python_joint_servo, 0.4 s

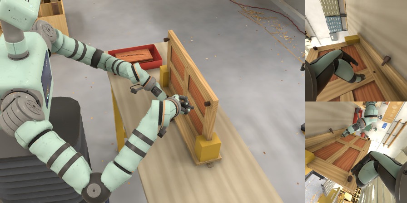R joints 45 45 -15 103 92 -67 -62, 585 -165 288, 86 12 -50, -14 99 0, 0, tips 18 37 68, 15 39 104, 5 37 62. L joints 42 29 -42 103 37 -68 -7, 561 59 118, 71 23 -67, -31 95 0, 19, tips 12 -17 105, 13 -61 106, 5 -37 62. Torso joints 308. Base. Camera 335 -989 1075, 10 74 -67, 99 -14 0
right.servo_j([0.782, 0.793, -0.270, 1.804, 1.599, -1.172, -1.077])
right.gripper.move(0.000)
right.move_thumb(0.018, 0.037, 0.068)
right.move_index(0.015, 0.039, 0.104)
right.move_middle(0.005, 0.037, 0.062)
left.servo_j([0.740, 0.503, -0.735, 1.793, 0.637, -1.181, -0.127])
left.gripper.move(0.019)
left.move_thumb(0.012, -0.017, 0.105)
left.move_index(0.013, -0.061, 0.106)
left.move_middle(0.005, -0.037, 0.062)
torso.move(0.308)
base.move(0.000, 0.000, 0.000)

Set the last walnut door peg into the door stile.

right.servo_j([0.782, 0.792, -0.271, 1.802, 1.600, -1.172, -1.078])
right.move_index(0.014, 0.041, 0.105)
right.move_middle(0.005, 0.036, 0.063)
left.servo_j([0.605, 0.430, -0.793, 1.699, 0.309, -0.999, -0.107])
left.gripper.move(0.018)
left.move_index(0.012, -0.060, 0.106)
